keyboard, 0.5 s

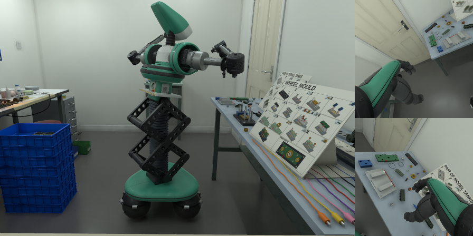R 363 137 1653, 0 100 0, 89 0 46, 69, tips 15 5 125, 23 89 125, 7 90 126, -10 40 66, -21 39 59. L 15 37 2070, 1 100 1, -96 1 -27, 68, tips 15 -5 124, 24 -89 125, 6 -89 125, -10 -40 66, -21 -39 60. Base. Camera 1164, 0 26 97, 100 -2 0

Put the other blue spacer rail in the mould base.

R> a2 f56 w103 e11 x1 L> x1
